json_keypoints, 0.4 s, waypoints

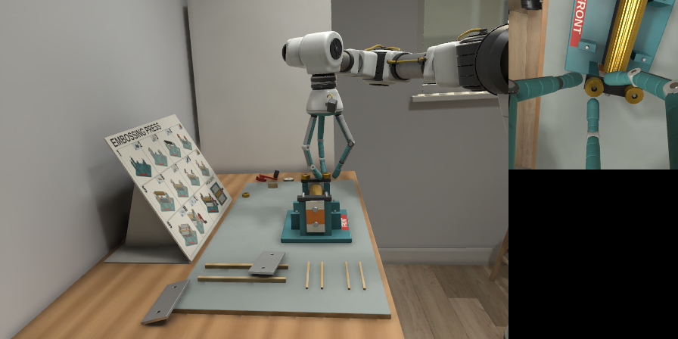R 376 -302 119, 0 0 -100, 88 -47 0, 29, tips 0 -21 200, 18 10 199, -18 10 200. Base. Camera 556 721 379, -1 -97 -23, -100 2 -6
{"arm": {"points": [376.3, -302.1, 239.5, 354.4, -290.4, 119.5, 397.9, -313.5, 119.4], "thumb": [0.0, -20.9, 199.5], "index": [18.5, 10.4, 199.2], "middle": [-18.3, 10.4, 199.6]}, "base": [0.0, 0.0, 0.000]}

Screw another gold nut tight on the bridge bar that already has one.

{"arm": {"points": [376.7, -301.6, 239.7, 360.2, -311.7, 119.7, 393.3, -291.8, 119.7], "thumb": [0.0, -15.6, 199.5], "index": [14.5, 8.4, 199.1], "middle": [-13.3, 7.4, 199.6]}}
